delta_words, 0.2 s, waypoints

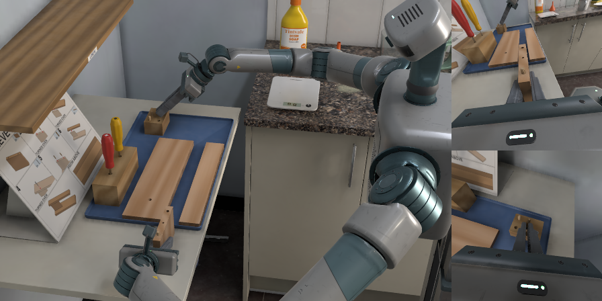R -210 1068 1788, -71 70 0, -1 0 100, 6. L -157 1105 1215, 15 43 89, 99 0 -17, 18. Base. Camera 1136, 0 56 83, 100 0 0

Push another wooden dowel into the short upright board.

R up 4 tipaway 0 close 6 L right 1 down 4 tipaway 1 close 18 B500500500
